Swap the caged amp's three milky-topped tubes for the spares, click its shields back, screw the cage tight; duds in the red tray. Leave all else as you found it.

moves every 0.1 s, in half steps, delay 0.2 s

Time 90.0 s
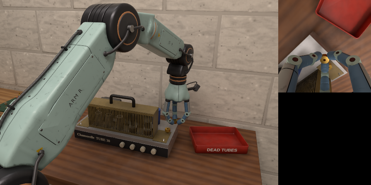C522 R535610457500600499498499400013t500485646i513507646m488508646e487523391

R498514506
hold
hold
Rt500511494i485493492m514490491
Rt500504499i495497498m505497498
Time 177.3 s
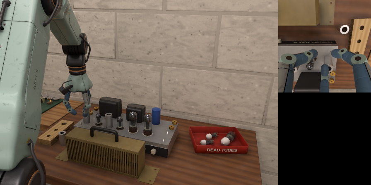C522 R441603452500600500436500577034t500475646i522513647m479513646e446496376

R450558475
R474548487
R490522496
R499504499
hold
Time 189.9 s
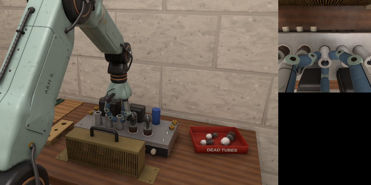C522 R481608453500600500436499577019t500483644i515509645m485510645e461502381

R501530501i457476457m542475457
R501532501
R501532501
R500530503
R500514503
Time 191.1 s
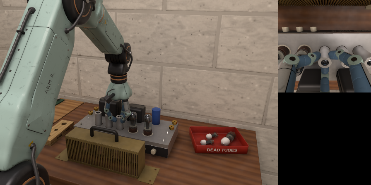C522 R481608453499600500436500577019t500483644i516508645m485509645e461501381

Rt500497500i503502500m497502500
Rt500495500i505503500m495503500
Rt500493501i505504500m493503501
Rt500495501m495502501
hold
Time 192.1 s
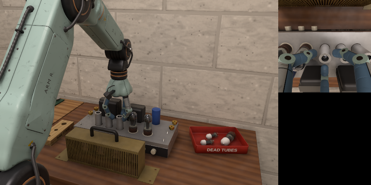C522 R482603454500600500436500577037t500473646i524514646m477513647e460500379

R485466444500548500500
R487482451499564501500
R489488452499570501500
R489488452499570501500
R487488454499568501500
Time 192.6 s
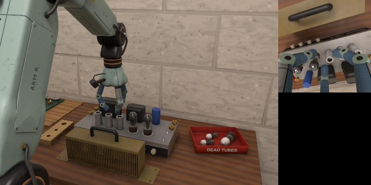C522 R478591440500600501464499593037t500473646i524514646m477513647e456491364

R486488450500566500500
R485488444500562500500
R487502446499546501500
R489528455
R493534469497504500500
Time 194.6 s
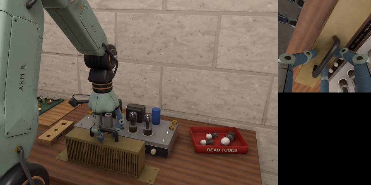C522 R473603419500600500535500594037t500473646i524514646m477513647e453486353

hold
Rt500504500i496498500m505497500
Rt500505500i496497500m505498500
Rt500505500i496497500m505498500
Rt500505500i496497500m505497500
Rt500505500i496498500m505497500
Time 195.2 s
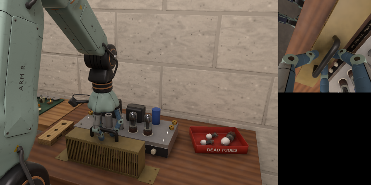C522 R473603419500600500535500594027t500478647i519511646m482510647e453486353

Rt500505500i496498500m505497500
Rt500505500i496498500m505497500
Rt500505500i496497500m505497500
Rt500505500i496497500m505497500
Rt500505500i495497500m505497500
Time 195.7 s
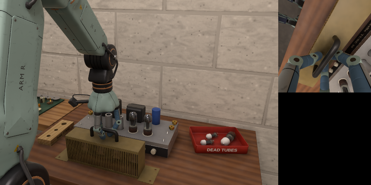C522 R473603419500600500535500594012t500487647i514508647m489506647e453486353

Rt500505500i495498500m505497500
Rt500505500i495498500
Ri495497500m503498499
R500494500t500506497i494496496m507495495
R500486500t500509495i491494494m510493493
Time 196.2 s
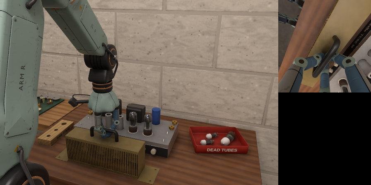C522 R473603419500600500535500594000t500492648i508505647m494504649e453486353

R500472500t500516491i482489487m521487486
R500456500m521487486
R500436500t500516491
R500416503
R503404511
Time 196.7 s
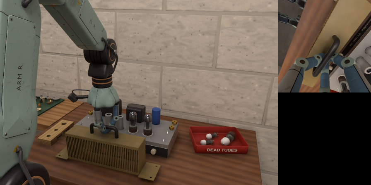C522 R473597419500600500535500594000t500493648i507504647m495504648e451485348

R507402519
R512406535
R518414549
R525430565
R529450579
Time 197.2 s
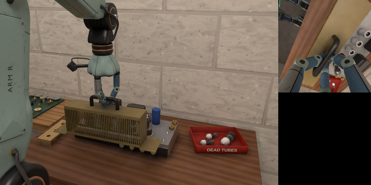C522 R475572425500600500535500594000t500493648i507504647m495504648e450484345

R529478585
R529504582
R525528568
R522548554
R513560536
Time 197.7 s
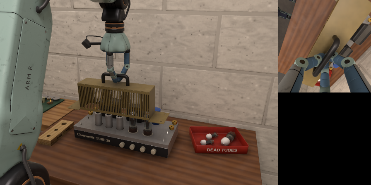C522 R482565445500600500535501594000t500493648i507504647m496504648e457491365

R507564522
R502556507
R500544500
R499528499
R500514500
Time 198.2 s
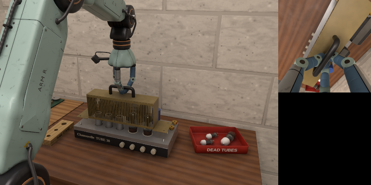C522 R485580453500600500535500594000t500493648i507504647m496504648e459495372

R500504500
hold
hold
hold
hold
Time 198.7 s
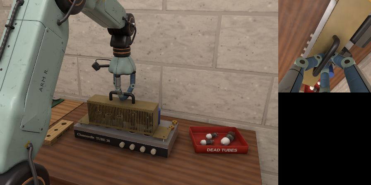C522 R485585453500600500535500594000t500493648i507504647m496504648e459496373

hold
hold
R499498499
hold
hold
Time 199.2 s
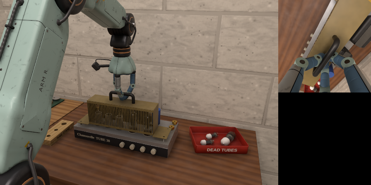C522 R485585453500600500535500594000t500493648i507504647m496504648e459496373

R499500499
R500506497
R501510499
R500510500
R500510500
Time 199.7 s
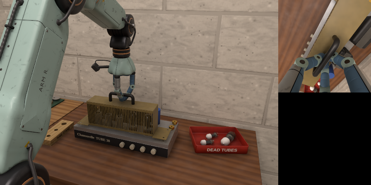C522 R485586452500600500535500594000t500493648i507504647m496504648e459496373

R501512499
hold
Rt500514492i484491490m516490488
R500504500
hold
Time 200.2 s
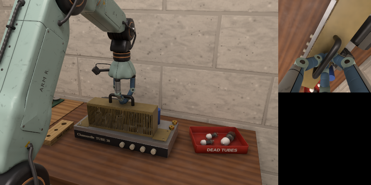C522 R485589452500600500535500594000t500494647i507503647m496504648e460496374

Rt500515491i483490488m517489487
R499500501i482490488m518488487
R499494501
R500486500t500512494i486492491m515490490
R501482499t500505497i495497497m506496496
R500482500t500509495i490494493m513492492
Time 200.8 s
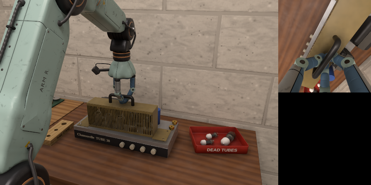C522 R485588452500600500535500594000t500494647i506504647m495504648e460496373

R500484500t500515492i483490489m519488487
Rt500516491i482490488m520487486
R500492500
hold
hold
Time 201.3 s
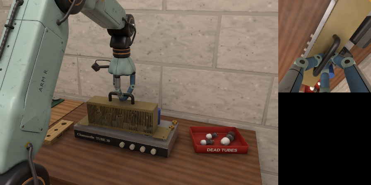C522 R485586452500600500535500594000t500493647i506504647m495504648e459496373

hold
hold
R500496500
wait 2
R500498500
R500502500
R500506500
R500508500
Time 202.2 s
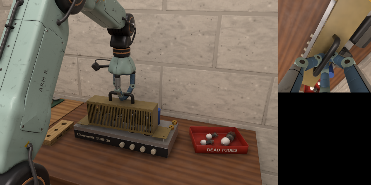C522 R485585453500600500535500594000t500493647i506504647m495504648e459496373

R500508500
R499508499
R499508499
R499506499
hold
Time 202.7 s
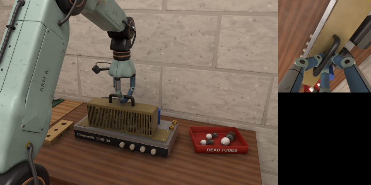C522 R485588453500600500535500594000t500494647i506504647m495504648e460496374

hold
hold
R500496500
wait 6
Ri483490488
R500500500t500514492i484490489m518488487
Rt500504495i494496493m508494492
Rt500488499i509504499m491503498
Rt500479499i518510500m480509499
Rt500480501i518510502m480510501
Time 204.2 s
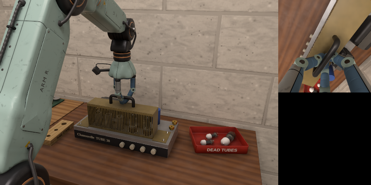C522 R485589453500600500535500594000t500492646i507503646m495503647e460497374

Rt500488500
Rt500497500i505503500m494504500
Ri501501500m499501500
R500492500
R499460499i499500500
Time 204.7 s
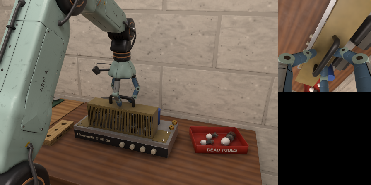C522 R485589453500600500535500594040t500472646i525513647m475513647e460497374

R490432505500496500500
R462440531499484499500t500501500i499500500m501500500
R432470555496470496500i499500500
R414508573495460493500
R405532579497456495500
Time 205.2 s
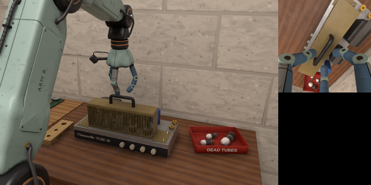C522 R481578455500600500530500595039t500472646i524513646m476513647e458496373

R404542578497454495500
R407548575497456495500
R420570566497462497500
R439590550499472499500
R466598529501484499500
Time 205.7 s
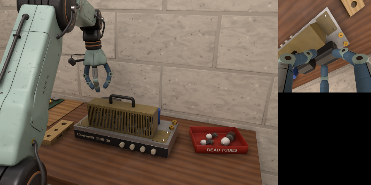C522 R455587477507600497487504599038t500473646i524513646m476513647e448512395

R488590511
R499554501
hold
R501500499
hold
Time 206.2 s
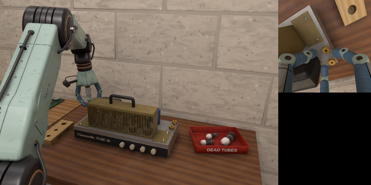C522 R448607482508600497477505597038t500473646i524513646m476513647e446519401

R500504500
R499522499
R499538499
R497538500
R500528500
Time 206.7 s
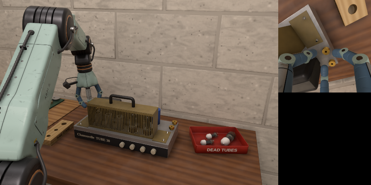C522 R448610482508600497477504597038t500473646i524513646m476513647e446520401

R500516500
hold
hold
Rt500504500i496498500m504498500
hold
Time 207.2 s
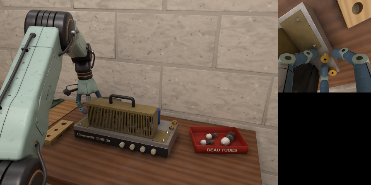C522 R448615482508600497477504597038t500473646i524513646m476513647e446521402

Rt500504500i496498500m504498500
Rt500504500i496498500m504498500
Rt500504500i496498500m504498500
Rt500504500i496498500m504498500
Rt500504500i496498500m504498500
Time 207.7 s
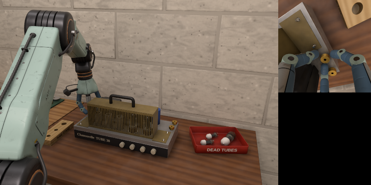C522 R448616482508600497477504597025t500479646i518510647m482510647e446521402

Rt500504500i496498500m504497500
Rt500504500i496497500m504497500
Rt500500501i500499500m502499500
Rt500505497i492495495m508496495
Rt500512494i484491491m516492491
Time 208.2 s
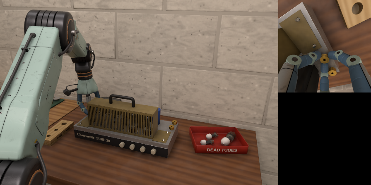C522 R448615482508600498477504597017t500483647i515508647m486508647e446521402

R499494499t500516491i479489487m520489487
R492470491m518489489
R489450479t500514493m517488489
R498462460t500513493
R507484453
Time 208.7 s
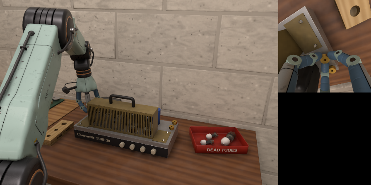C522 R447610480508600498477504597014t500485645i514507646m488508646e445517399

R508496467
hold
R500500500497500500500
hold
hold
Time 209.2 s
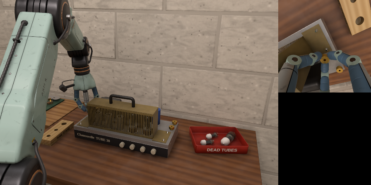C522 R448608473508600497477505597014t500485645i514507646m488508646e446511394

R497518500
R494536500
R496536499
R499522499
hold
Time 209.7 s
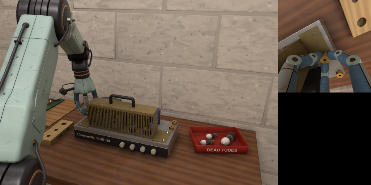C522 R447612473508600497477505597014t500485645i514507646m488508646e446513396

R500502500
hold
hold
Rt500510495i485492491m514491492
Rt500504499i495497498m505497498
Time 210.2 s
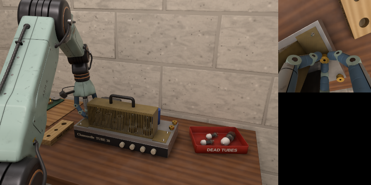C522 R447614473508600497477505597015t500484646i514508646m487508647e446514396

Rt500499500i501501500m499501500
Rt500497500i503502500m497502500
Rt500497499
Ri502501500
Rt500499500i502501500m498501500
Rt500499501i502501500m498501500
R501496501t500498501m498501500
R502474510
R506448524501502501500m499500500
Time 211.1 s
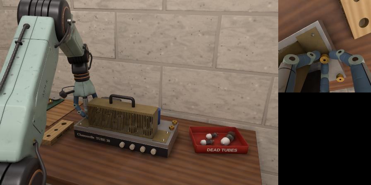C522 R447614473508600497477505597023t500481646i517510646m483510646e446514396

R512436543503510505500m499500500
R519436563505518510500t500499500
R521456572503520511500
R520486568503518508500
R514528545503510505500
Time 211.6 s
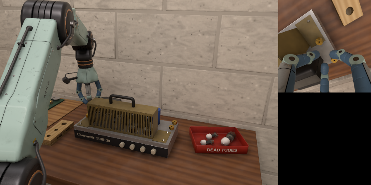C522 R450600484503600499485502599026t500479646i518510646m482511646e448520401

R504556517
R500544503
hold
hold
R501500501
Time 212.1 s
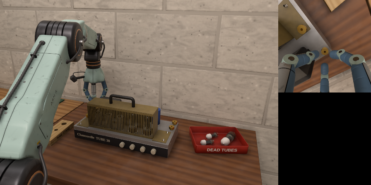C522 R452607492500600500492500600026t500478646i518510646m482511646e449528406

hold
R500504500
R500520500
R500536503
R500540503
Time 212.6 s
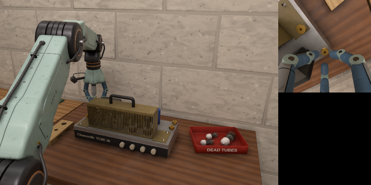C522 R452608492500600500492500600026t500478646i518510646m482511646e449528406

R500532500
R501516499
hold
R500500500
hold
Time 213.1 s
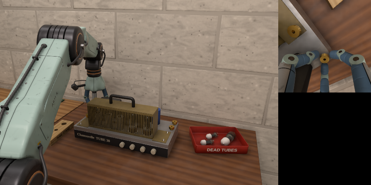C522 R452616492500600500492500600026t500478646i518510646m482511646e450530408

Rt500504500i497498500m504498500
hold
Rt500504500i497498500m504498500
Rt500504500i496498500m504497500
Rt500504500m504497500
Rt500499500i501500500m502499500
Rt500505497i493496496m507496496
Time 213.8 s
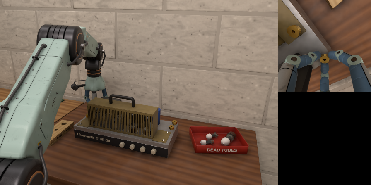C522 R452616492500600500492500600018t500483646i515509646m486508647e450530408

Rt500511494i485491491m515492491
R499496499m514492492
R490474491500498500500i487493493
R479454476500494500500
R464462444500486500500
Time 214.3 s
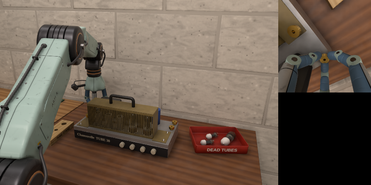C522 R452615492500600500491500600014t500484646i514507646m488507646e449528407

R455482415500478500500
R462494399499476499500t500511495i486493492m513492492
R474498397499478499500t500513494i484491491m515491490
R489500410500480500500t500514493i482490489m517490489
R500500431499484501500t500515493
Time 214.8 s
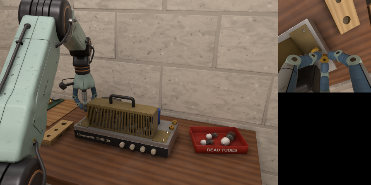C522 R443608475500600501477499597014t500484646i514507646m488507646e446511394

R503500460497492500500i481490489m517489489
hold
hold
hold
hold
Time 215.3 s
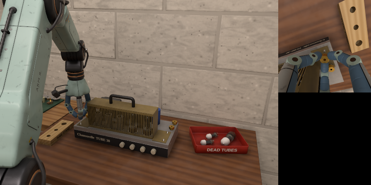C522 R442608460500600501466500594013t500485646i513507646m488507646e446502384

R500516500
R500532500
R501532501
R501520501
R501510499
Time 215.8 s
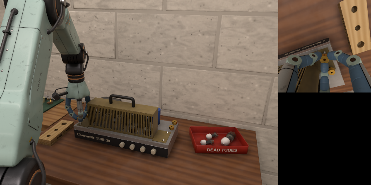C522 R442612460500600500466500594013t500485646i513507646m488507646e446504386

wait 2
Rt500509495i489493493m512493493
Rt500503499i496497498m504498498
Rt500499500i501500500m499500500
Rt500497500i502502500m497501500
Rt500495500i504502500m496502500
Rt500483500i515509500m484509500
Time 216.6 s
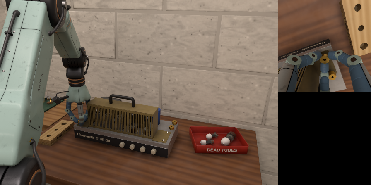C522 R442614460500600500466500594017t500483646i515508646m486508646e446504387

Rt500485500i513507500m486508500
Rt500490500m490506500
Ri504502500
hold
R500494500
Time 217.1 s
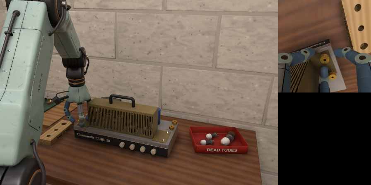C522 R442614460500600500466500594049t500467646i528516646m472516646e446504386

R496462502500496500500
R490436505500488500500
R468458515500462500500
R445498529500436500500
R433528536499424499500
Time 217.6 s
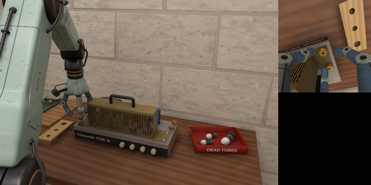C522 R441605461500600501459499591050t500467646i529516646m472516646e446502384

R431536538500422500500
R435536533500428500500
R445532529500436500500
R467520516501460501500
R489508506
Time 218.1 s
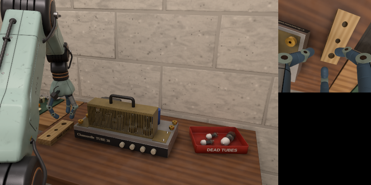C522 R423613470501600500411501545050t500467646i529516646m472516646e439510393

R500500500
hold
hold
R498500490t500493500i506503500m494504500
R495500479t500482500i516509500m484509500
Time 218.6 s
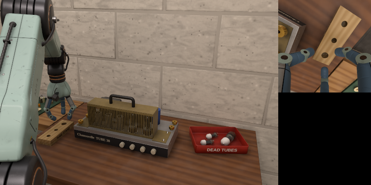C522 R421615471500600500406500535050t500467646i529516646m472516646e437512395

R493500475t500471500i525515500m475515500
R496500475t500473500i525515500m475514500
R517500481
R535500488
R531500504
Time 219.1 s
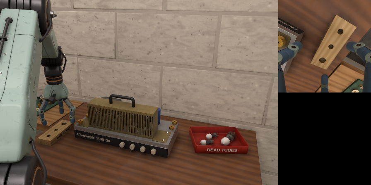C522 R421615466500600501406500535114t500434647i556533647m444532647e437508391

R519500517t500495499
R521502524t500490499
R523502526t500487499
R499502526t500485498
R466500520t500486498
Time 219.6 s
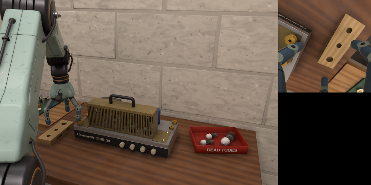C522 R426614469500600500406500535113t500441647i559534646m441534647e439509392

R455500490t500497499
R472500456t500503501
R507500456t500505501
R537500477t500504501
R534500504t500502500
